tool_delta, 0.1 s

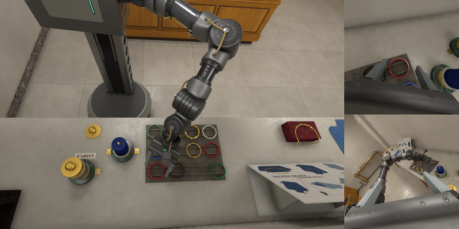R -287 251 477, 87 42 -26, -44 39 -81, 110. L 8 707 128, -29 79 -55, -88 0 47, 77. Base. Camera 765, 8 89 45, 100 -9 0

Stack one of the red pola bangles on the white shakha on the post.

R500500500 L499499501500500500500 B500500500
